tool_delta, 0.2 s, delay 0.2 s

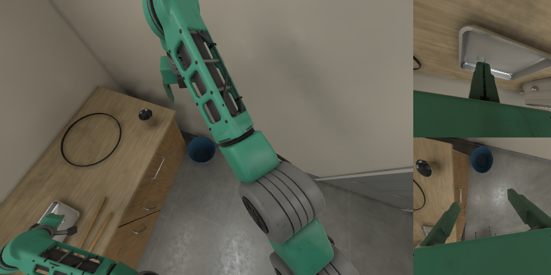R -61 388 301, 0 100 0, 100 0 8, 104. L -651 698 -125, -49 86 15, -30 -1 -95, 1. Base. Camera 1549, 0 93 36, 100 0 0

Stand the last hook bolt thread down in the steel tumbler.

R500500500 L494500490500500500499
